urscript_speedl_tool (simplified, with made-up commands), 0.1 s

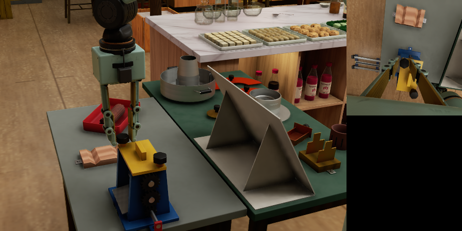R -134 553 1041, 0 100 0, 92 0 39, 42. Base. Camera 756, 0 43 90, 100 -1 0

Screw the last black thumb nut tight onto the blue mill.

speedl(in_tool([0.000, 0.000, 0.000, 0.00, 0.00, 0.00]), a=5)
rq_move(225)
set_base([0.000, 0.000, 0.00])
